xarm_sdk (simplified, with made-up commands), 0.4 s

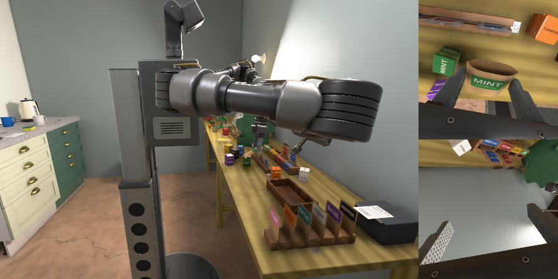R 581 -44 250, 43 81 -41, -78 56 29, 110. L 439 192 136, -11 -5 -99, -7 -100 5, 64. Base. Camera 116 -837 483, 7 96 -28, 100 -7 -1
right.set_servo_cartesian([580.7, -44.2, 249.8, 144.9, 60.2, -156.9])
right.set_gripper_position(850)
left.set_servo_cartesian([438.8, 191.7, 135.5, 176.9, 6.3, -4.3])
left.set_gripper_position(491)
base.move(0.0, 0.0, 0.0)

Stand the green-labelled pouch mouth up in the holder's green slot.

right.set_servo_cartesian([580.7, -44.1, 249.9, 144.9, 60.2, -156.9])
left.set_servo_cartesian([441.9, 201.1, 144.4, 176.9, 3.8, -4.8])
left.set_gripper_position(487)
